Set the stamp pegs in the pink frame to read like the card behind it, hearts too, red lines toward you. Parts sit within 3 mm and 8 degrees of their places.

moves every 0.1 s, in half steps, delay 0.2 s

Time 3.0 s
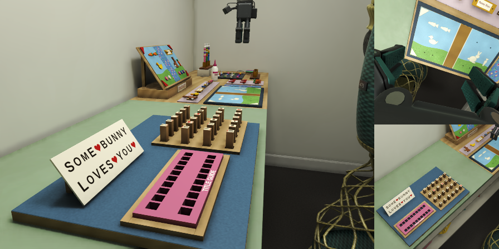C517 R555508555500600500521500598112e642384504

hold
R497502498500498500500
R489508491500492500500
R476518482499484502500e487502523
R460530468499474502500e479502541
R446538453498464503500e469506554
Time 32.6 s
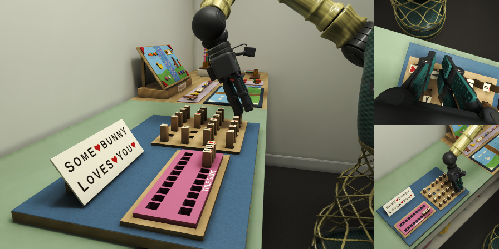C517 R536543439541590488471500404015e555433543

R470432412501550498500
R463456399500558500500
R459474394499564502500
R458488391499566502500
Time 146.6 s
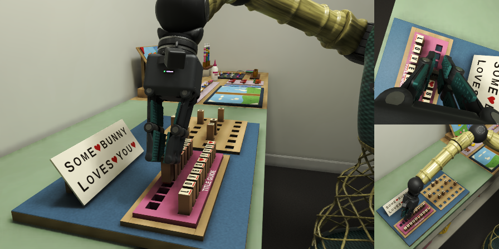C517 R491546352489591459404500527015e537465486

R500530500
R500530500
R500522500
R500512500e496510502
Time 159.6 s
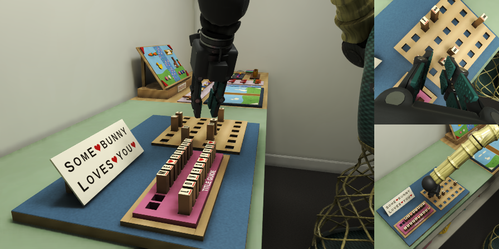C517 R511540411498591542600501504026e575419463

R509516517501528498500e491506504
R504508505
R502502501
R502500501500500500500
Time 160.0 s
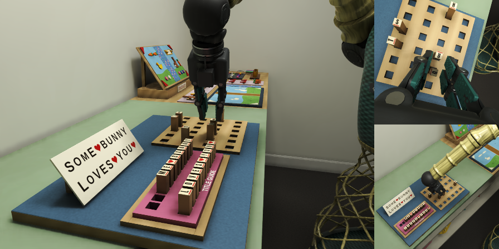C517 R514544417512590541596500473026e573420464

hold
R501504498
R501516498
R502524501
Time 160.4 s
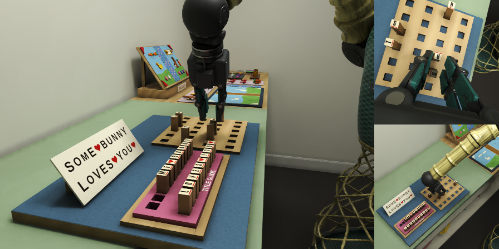C517 R514544417512590541596500473026e573420464

R502524501
R500516500
hold
hold
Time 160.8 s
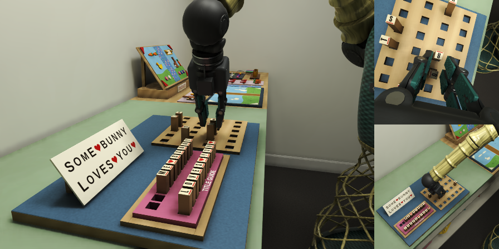C517 R514548417512590541596500473026e572422463

hold
R500500500500500500482
hold
hold
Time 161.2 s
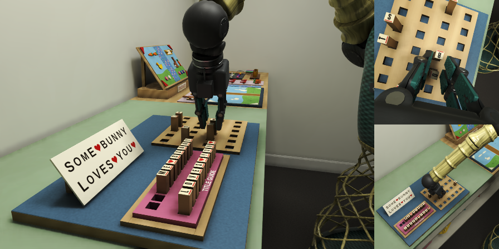C517 R514549417512590541596500473026e572422463

hold
R501490498
R501470498500496500500
R496448491500486500500e514480512
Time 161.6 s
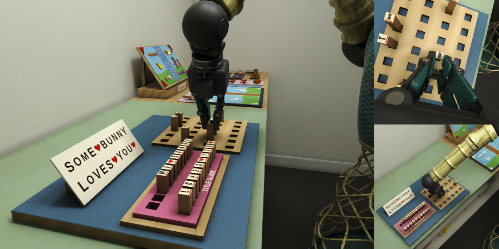C517 R514548417512590541596500473015e572422463

R486436472500462500500e516482509
R477438452500438500500e517486498
R473452439500424500500e514492492
R470462432500416500500e507496495
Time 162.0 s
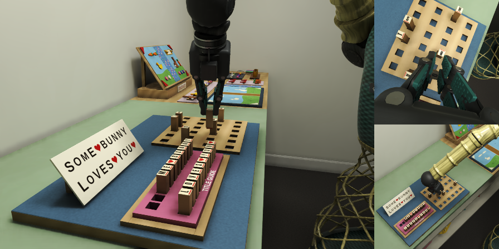C517 R511536412501591542600499499015e576418464

R470472432502414501500e502498501
R469480429499412502500e496500507
R471484426499412502500e488502514
R471488426500412500500
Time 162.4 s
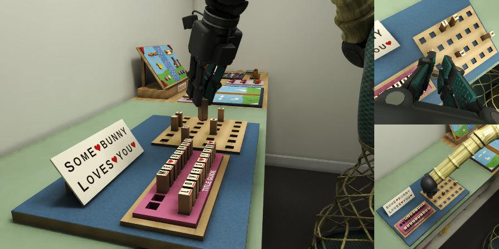C517 R504529397475590535581499559015e576417464

R471492426498410499500
R472494424498410499500e462520534
R474496423497410501500e452528540
R474500423497410501500e443540544
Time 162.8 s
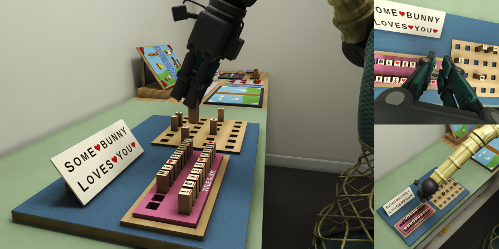C517 R498527380460591513527498596015e571420469

R476502424498410499500e436552544
R478502425498412499500e431566541
R480504426497412501500e426578536
R481508427497414501500e426592529
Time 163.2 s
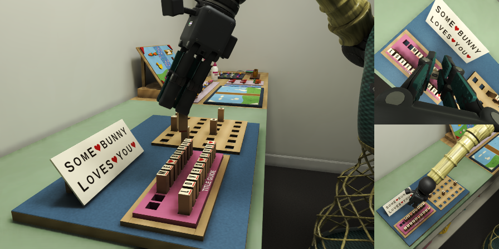C517 R493526364461591485461499592015e558431477

R481510432498418499500e433602517
R484512436498422499500e441608503
R488520445498430499500e452604491
R490528453497442501500e464594482
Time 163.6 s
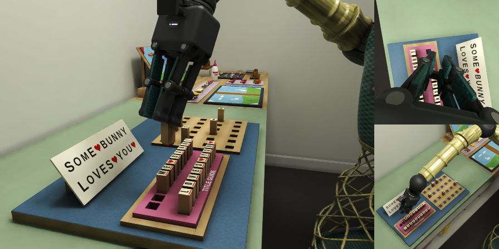C517 R489528349477591465415499553015e544452480

R493536471497464501500e478564485
R497534489e490532494
R500520500
hold
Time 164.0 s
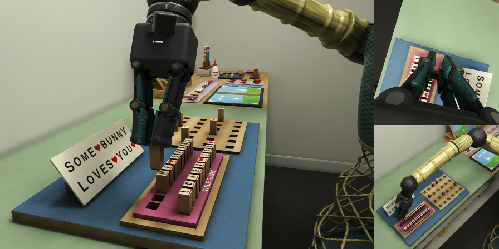C517 R487534342488590459404499527015e538466477

hold
hold
hold
R501518498499500497500
R501536498500500496500
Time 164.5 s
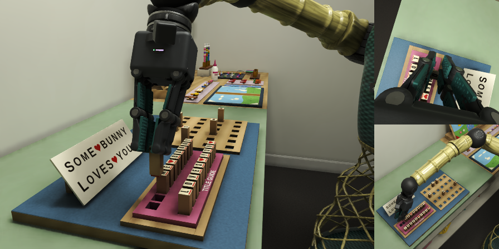C517 R487535342488590459404499527015e538467477

R500544500
R500538500
R503530499
R500526500
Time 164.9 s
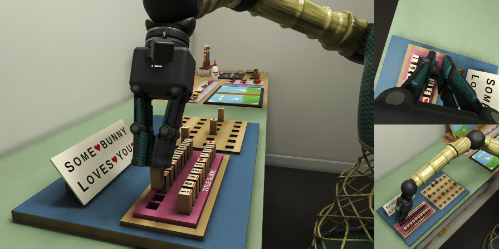C517 R487543342490591459404501527015e537471476

R500526500
R500528500e495520502
R500526500
R500518500
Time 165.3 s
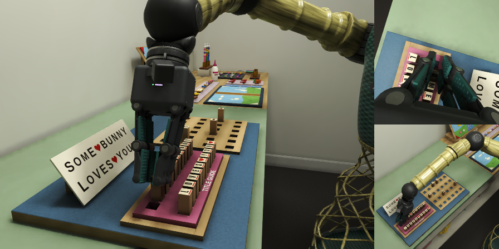C517 R488548342490591459404501527015e537473476

R500512500
R500504500
hold
hold
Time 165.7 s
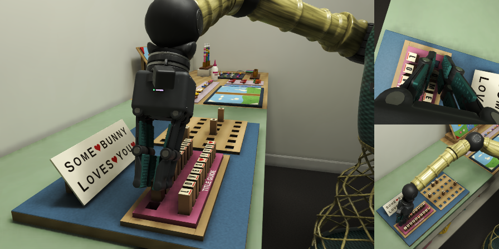C517 R488549342489590459404501527015e536473476

R500500500
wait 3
R500500500500500500511
hold
hold
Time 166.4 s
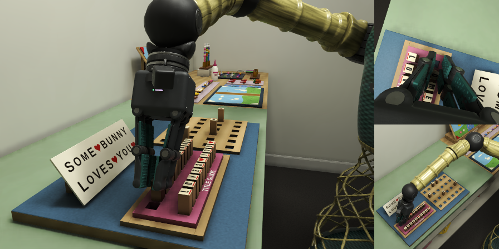C517 R487549342490591459404501527017e536473476

hold
R500498500
R501480503500502500500
R502456508500504500500
R503436536500516500500
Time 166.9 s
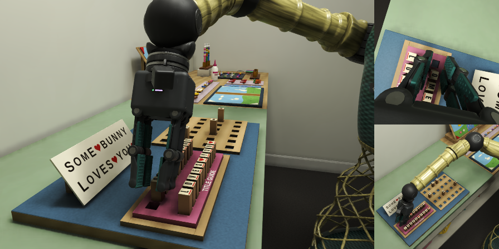C517 R487549342490591459404501527026e537472476

R501432567500530500500e512420560
R500440594500542500500e519408575
R502460607500550500500e528404576
R503478612500552500500e534408570
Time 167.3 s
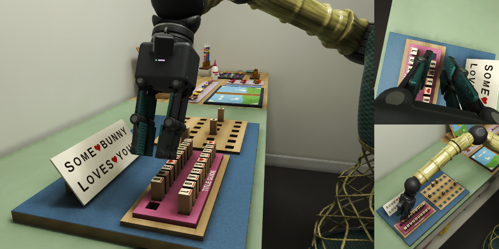C517 R488535353483590461409501542026e540456488

R503490617501552498500e539412561
R502498618503554499500e543418550
R502504618503554499500e545426539
R505508618503554499500e545432535
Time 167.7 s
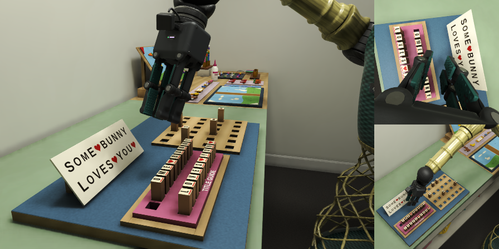C517 R488531377469590470432502574026e548437501

R505512618503554499500
R505516618503554499500
R505518618503554499500e539454520
R505520618503554499500
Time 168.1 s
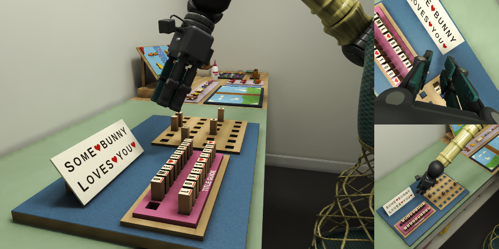C517 R489533403460590485467501594026e558422508

R503526617501552498500
R505528609503550499500e525476509
R505528597503544499500
R502526573503534499500
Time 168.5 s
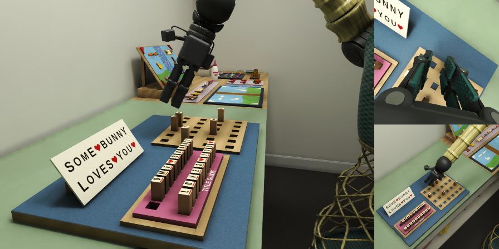C517 R490538428458591501505502600026e565415512

R502522545503522499500
R501514519
hold
hold
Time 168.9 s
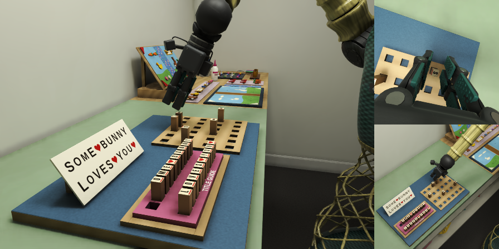C517 R491543442459591511527501596026e567414512

R501500498500502500500
hold
hold
R500512500e491508500
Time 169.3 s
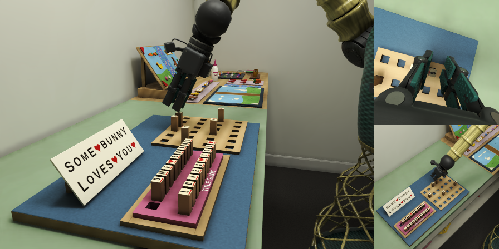C517 R491544442459591511528500596026e567414511

R498524499
R498526499
R499518497
R501508498
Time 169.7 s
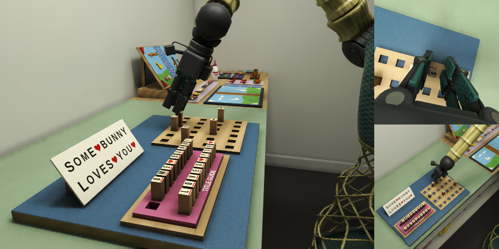C517 R491547442460591511528500596026e565416510

R500504500
hold
hold
R502498501500500500482
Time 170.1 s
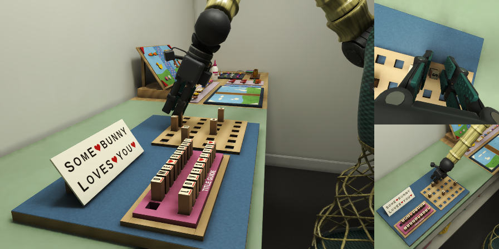C517 R491549442460591511528500596026e565416509

hold
hold
hold
R499496497
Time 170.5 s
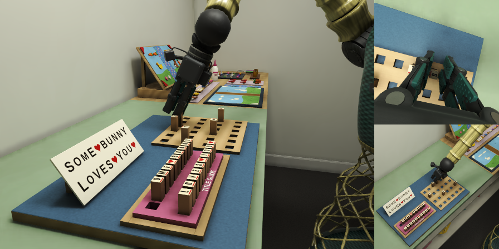C517 R491549442460591511528500596015e565416509

R499476497500498500500
R499452493500496500500e514486520
R500426472500488500500e516484525
R497414445500476500500e513488521
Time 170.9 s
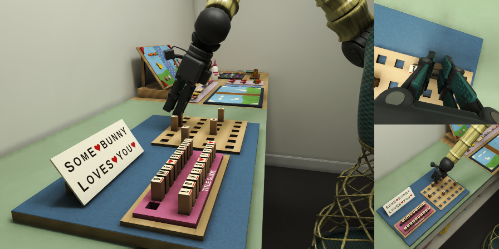C517 R491545441459591511527500596015e566414511

R496426417500466500500e501500507
R494446400500458500500e484516496
R493464390500452500500e472526484
R492474385500450500500e465534480
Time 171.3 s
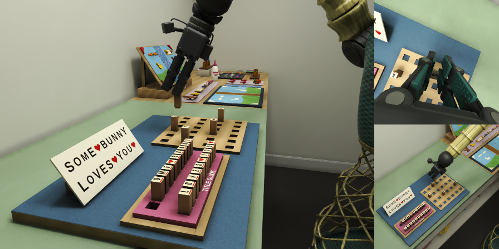C517 R490529428458591503507500600015e567414513

R494486384498450499500e459544475
R495494382497450501500e457550471
R495500382497450501500e455556465
R495502382497448501500e454562460
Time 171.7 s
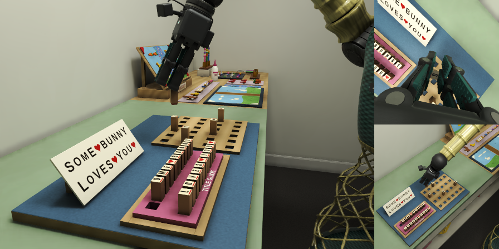C517 R489524403461591488471500596015e558423507

R495508382497448501500e451570456
R495512382497450501500e452576450
R497516383498450499500e456582443
R499518384500450500500e460586436
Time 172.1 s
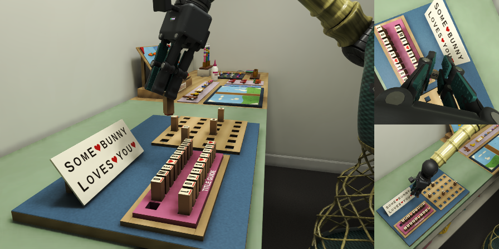C517 R487524378468591474437500578015e548437497

R498520386497450501500e465590432
R497524388497450501500e474590423
R499528396497454501500e483588421
R500530410497462501500e490580428
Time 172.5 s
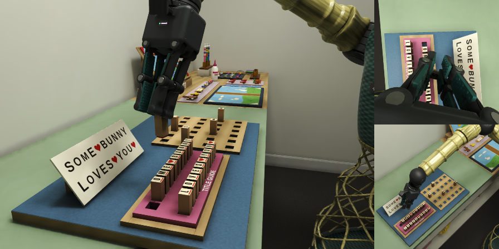C517 R486528354480591464413501550015e541456482

R500532443497476501500
R500530472499488502500
R500516491
R501506498
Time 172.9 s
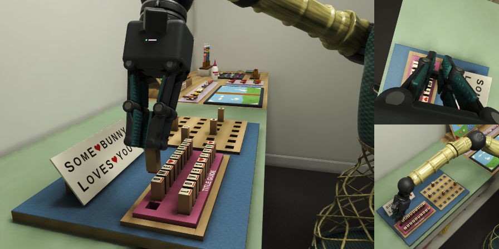C517 R486534338490591459404502528015e540469471

hold
hold
hold
R501516498501500503500
R501534498502500505500
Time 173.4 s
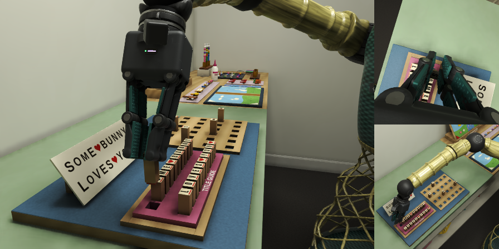C517 R486536337490591459404501527015e540469470

R501544498
R503540499
R502532501e494520503
R500526500
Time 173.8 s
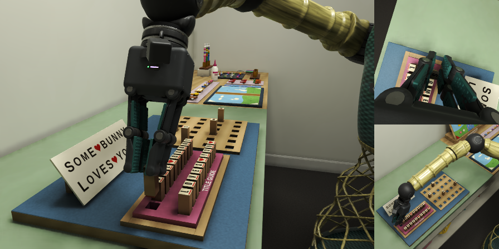C517 R486543337488591460404499527015e539471469

R499526502
R500532500
R500532500500500500500
R499526497
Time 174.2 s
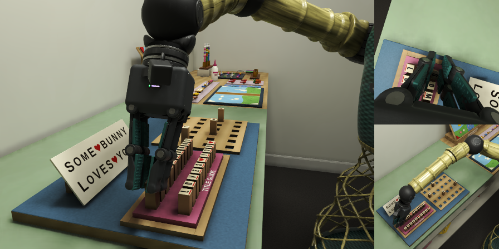C517 R486547337487591460404498527015e538474470

R501514498
R501506498
R501504498
hold
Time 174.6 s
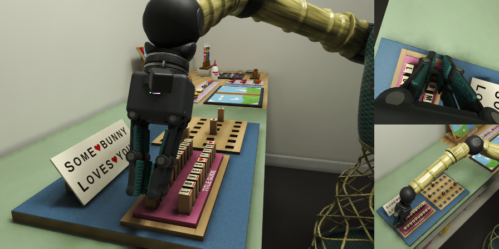C517 R486549337487590459404498527015e538474470

hold
R500500500
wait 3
R500500500500500500511
hold
hold
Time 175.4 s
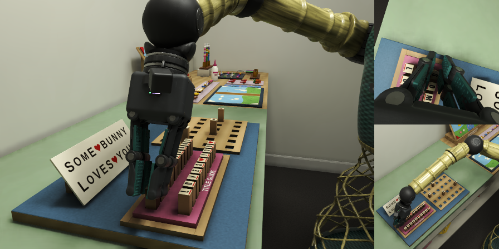C517 R486549337487591459404499527016e538474470

hold
R501494498
R501482498
R501462498
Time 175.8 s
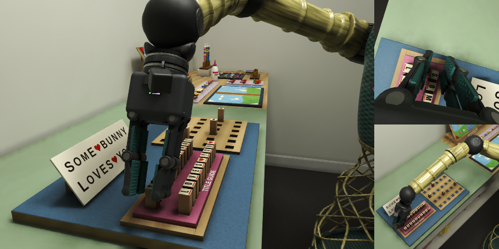C517 R486549337487591460404499527026e538474470

R500440500
R500438500e508474502
R500466500e503490502
R500492500
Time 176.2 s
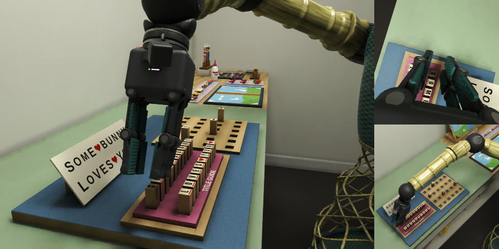C517 R486538337487591459404498527026e540469470

hold
hold
hold
R503480506500500500540
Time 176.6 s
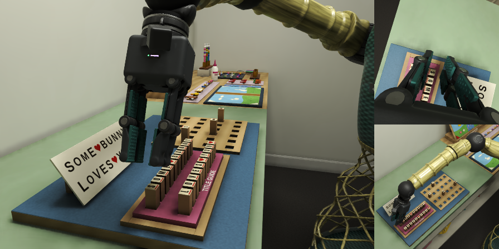C517 R486537337487591459404498527026e540468470

R509460517500500500540
R525442542500500500540
R540442567500500500540e499440580
R547448587500500500540e500438601
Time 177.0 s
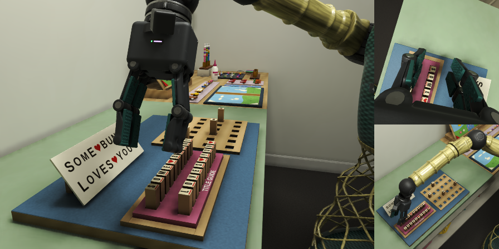C517 R489530341487591460404498527070e541462475

R554460595500500500529e504442606
R557470599e508446608
R555474598e513452604
R552480591e514462593
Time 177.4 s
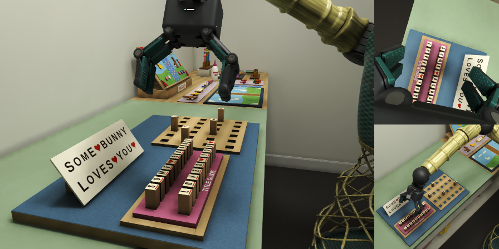C517 R500520361486590459404497527112e542449498

R546488577e513474579
R533494555
R519496536
R509500517
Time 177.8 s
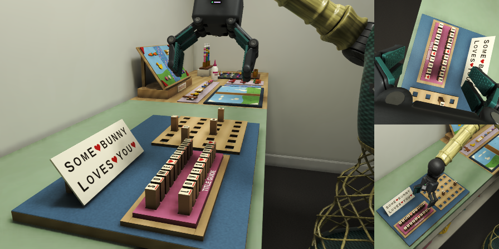C517 R510517377486590459404498527112e545442515

hold
hold
hold
hold
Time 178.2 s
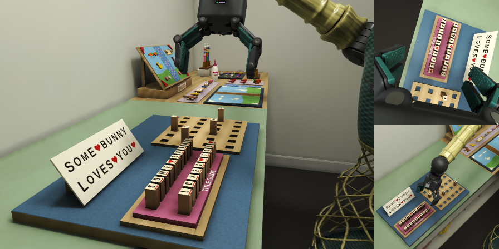C517 R511517379487590459404498527112e546441517

hold
hold
hold
hold
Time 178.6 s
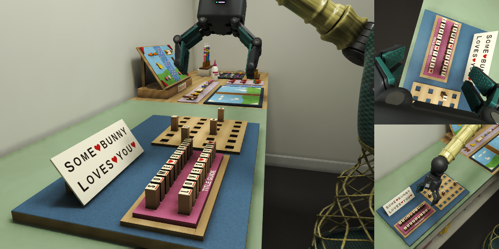C517 R511517379487590459404498527112e545441517

hold
hold
hold
hold
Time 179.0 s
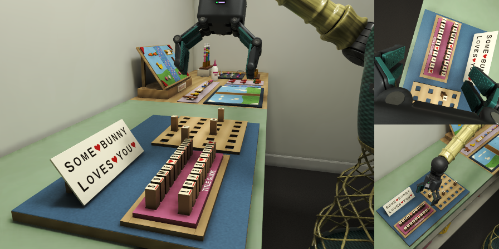C517 R511517379487590459404498527112e545441517

done
